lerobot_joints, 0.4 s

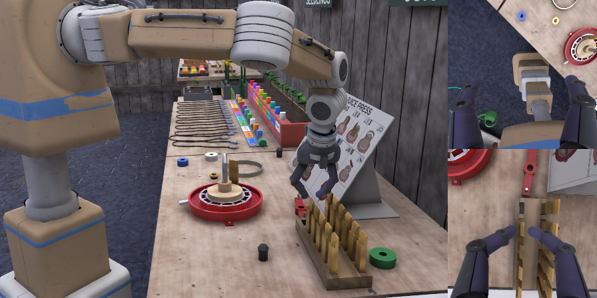R joints 98 79 -119 86 -54 13 144, 362 -525 127, 22 21 -95, 71 -71 0, 16, tips 0 -17 146, 0 16 146. L joints 143 -2 -126 80 -64 58 -102, 396 104 422, 0 0 -100, 0 -100 0, 126, tips 0 75 146, 0 -74 147. Torso joints 582. Base. Camera -453 -960 533, 72 62 -31, 65 -76 -2
{"right_j1.pos": 98.3, "right_j2.pos": 79.3, "right_j3.pos": -119.1, "right_j4.pos": 85.9, "right_j5.pos": -54.1, "right_j6.pos": 13.5, "right_j7.pos": 143.7, "right_grip.pos": 13, "right_thumb_x.pos": 0.0, "right_thumb_y.pos": -16.8, "right_thumb_z.pos": 146.3, "right_index_x.pos": 0.0, "right_index_y.pos": 16.1, "right_index_z.pos": 146.2, "left_j1.pos": 143.3, "left_j2.pos": -1.5, "left_j3.pos": -125.8, "left_j4.pos": 80.2, "left_j5.pos": -64.3, "left_j6.pos": 58.0, "left_j7.pos": -102.2, "left_grip.pos": 100, "left_thumb_x.pos": 0.0, "left_thumb_y.pos": 74.6, "left_thumb_z.pos": 146.0, "left_index_x.pos": 0.0, "left_index_y.pos": -74.0, "left_index_z.pos": 146.6, "t1.pos": 581.6, "forward.pos": 0.0, "left.pos": 0.0, "turn_left.pos": 0.0}

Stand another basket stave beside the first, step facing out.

{"right_j1.pos": 94.3, "right_j2.pos": 77.8, "right_j3.pos": -119.7, "right_j4.pos": 84.6, "right_j5.pos": -49.5, "right_j6.pos": 13.5, "right_j7.pos": 144.7, "right_grip.pos": 5, "right_thumb_x.pos": 0.0, "right_thumb_y.pos": -10.9, "right_thumb_z.pos": 146.3, "right_index_x.pos": 0.0, "right_index_y.pos": 12.1, "right_index_z.pos": 147.2, "left_j1.pos": 143.3, "left_j2.pos": -1.5, "left_j3.pos": -125.8, "left_j4.pos": 80.2, "left_j5.pos": -64.3, "left_j6.pos": 58.0, "left_j7.pos": -102.2, "left_grip.pos": 100, "left_thumb_x.pos": 0.0, "left_thumb_y.pos": 74.6, "left_thumb_z.pos": 146.0, "left_index_x.pos": 0.0, "left_index_y.pos": -74.0, "left_index_z.pos": 146.6, "t1.pos": 581.6, "forward.pos": 0.0, "left.pos": 0.0, "turn_left.pos": 0.0}
